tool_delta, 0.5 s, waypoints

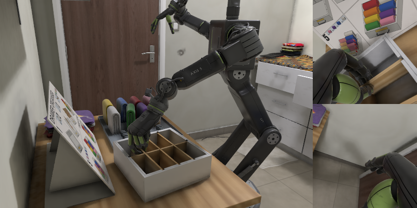R 39 63 1504, 0 100 0, -100 0 -7, 96, tips 15 -12 123, 21 106 124, 4 106 125, -13 107 122, -28 104 102. L -50 411 726, 6 100 -4, 87 -3 49, 2, tips 15 -38 124, 24 -55 125, 7 -54 125, -11 -43 56, -22 -41 51. Base. Camera 488, 0 32 95, 100 0 0

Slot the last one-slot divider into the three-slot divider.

R500500500 L500500501500501500539t500521500i500479500m500479500r500501504l500502504 B500500500
